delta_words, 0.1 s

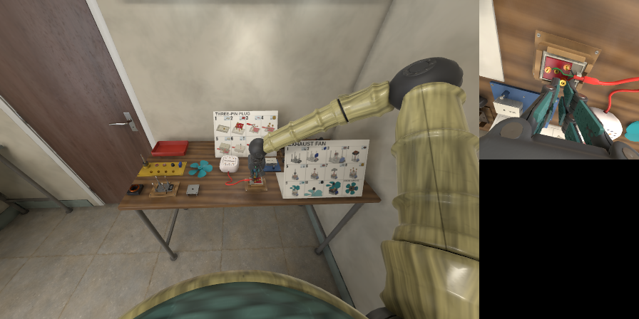R 84 637 619, 1 96 29, -100 1 -1, 10. Camera 708, 0 66 75, 100 0 0

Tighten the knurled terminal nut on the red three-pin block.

R right 9 down 2 cw 26 tipleft 1 close 10
